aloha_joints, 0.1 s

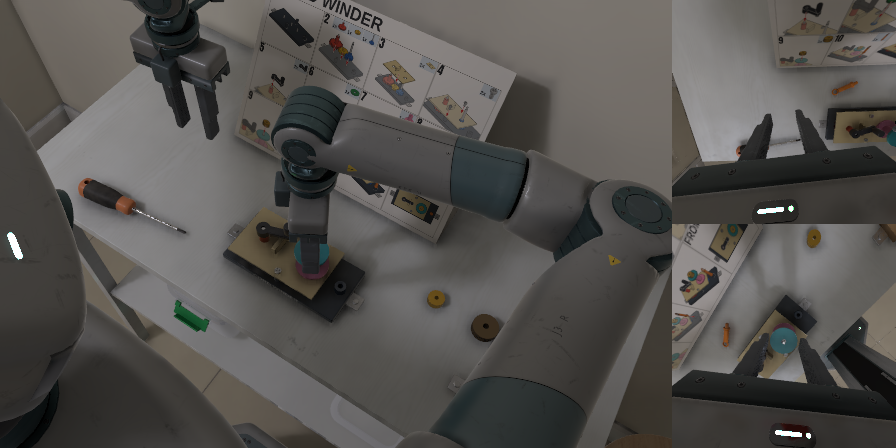R joints 81 11 -89 117 -98 94 -15, 433 46 99, 0 0 -100, -86 -51 0, 56. L joints 112 56 -122 122 -87 72 -111, 502 314 129, 0 0 -100, 12 -99 0, 44. Torso joints 674. Base. Camera 79 -203 850, 46 27 -85, 55 -84 3
[1.957, 0.983, -2.135, 2.128, -1.511, 1.259, -1.943, 0.34, 1.413, 0.187, -1.551, 2.047, -1.717, 1.634, -0.254, 0.44, 0.674, 0.000, 0.000, 0.000]

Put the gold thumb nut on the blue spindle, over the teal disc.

[1.957, 0.981, -2.135, 2.129, -1.511, 1.259, -1.941, 0.34, 1.457, 0.278, -1.525, 2.087, -1.662, 1.637, -0.576, 0.42, 0.674, 0.000, 0.000, 0.000]
